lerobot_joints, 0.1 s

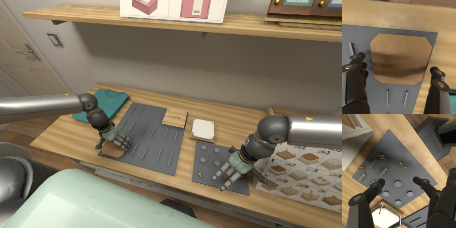R joints 105 37 -123 129 -65 -6 32, 389 -177 103, 1 -1 -100, -82 57 -1, 63, tips 0 -41 145, 23 102 129, 0 39 147, -23 101 131. L joints 93 84 -120 117 -65 -11 35, 352 442 40, 0 -1 -100, -8 100 -1, 126, tips 0 81 142, 23 -80 144, 0 -80 144, -23 -79 144. Torso joints 767. Base. Head 19 49. Camera 128 27 691, 62 21 -75, 32 -95 0
{"right_j1.pos": 104.7, "right_j2.pos": 37.2, "right_j3.pos": -123.1, "right_j4.pos": 128.6, "right_j5.pos": -64.5, "right_j6.pos": -5.8, "right_j7.pos": 31.9, "right_grip.pos": 50, "right_thumb_x.pos": 0.0, "right_thumb_y.pos": -41.2, "right_thumb_z.pos": 145.2, "right_index_x.pos": 23.0, "right_index_y.pos": 102.4, "right_index_z.pos": 129.2, "right_middle_x.pos": 0.0, "right_middle_y.pos": 39.4, "right_middle_z.pos": 146.7, "right_ring_x.pos": -23.0, "right_ring_y.pos": 101.0, "right_ring_z.pos": 130.7, "left_j1.pos": 93.5, "left_j2.pos": 84.3, "left_j3.pos": -120.2, "left_j4.pos": 117.1, "left_j5.pos": -65.4, "left_j6.pos": -11.2, "left_j7.pos": 34.7, "left_grip.pos": 100, "left_thumb_x.pos": 0.0, "left_thumb_y.pos": 81.1, "left_thumb_z.pos": 142.0, "left_index_x.pos": 23.0, "left_index_y.pos": -80.0, "left_index_z.pos": 143.7, "left_middle_x.pos": 0.0, "left_middle_y.pos": -79.6, "left_middle_z.pos": 143.7, "left_ring_x.pos": -23.0, "left_ring_y.pos": -79.2, "left_ring_z.pos": 143.6, "t1.pos": 767.1, "forward.pos": 0.0, "left.pos": 0.0, "turn_left.pos": 0.0, "pan.pos": 18.8, "tilt.pos": 48.7}

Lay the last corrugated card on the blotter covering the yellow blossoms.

{"right_j1.pos": 104.7, "right_j2.pos": 37.2, "right_j3.pos": -123.1, "right_j4.pos": 128.6, "right_j5.pos": -64.5, "right_j6.pos": -5.8, "right_j7.pos": 31.9, "right_grip.pos": 50, "right_thumb_x.pos": 0.0, "right_thumb_y.pos": -41.6, "right_thumb_z.pos": 145.2, "right_index_x.pos": 23.0, "right_index_y.pos": 102.4, "right_index_z.pos": 130.0, "right_middle_x.pos": 0.0, "right_middle_y.pos": 39.1, "right_middle_z.pos": 146.8, "right_ring_x.pos": -23.0, "right_ring_y.pos": 103.6, "right_ring_z.pos": 128.2, "left_j1.pos": 91.7, "left_j2.pos": 83.4, "left_j3.pos": -120.9, "left_j4.pos": 115.9, "left_j5.pos": -62.9, "left_j6.pos": -12.0, "left_j7.pos": 34.1, "left_grip.pos": 100, "left_thumb_x.pos": 0.0, "left_thumb_y.pos": 81.0, "left_thumb_z.pos": 142.1, "left_index_x.pos": 23.0, "left_index_y.pos": -80.8, "left_index_z.pos": 143.4, "left_middle_x.pos": 0.0, "left_middle_y.pos": -80.2, "left_middle_z.pos": 143.3, "left_ring_x.pos": -23.0, "left_ring_y.pos": -79.9, "left_ring_z.pos": 144.1, "t1.pos": 767.1, "forward.pos": 0.1, "left.pos": -0.1, "turn_left.pos": 0.0, "pan.pos": 18.8, "tilt.pos": 48.7}
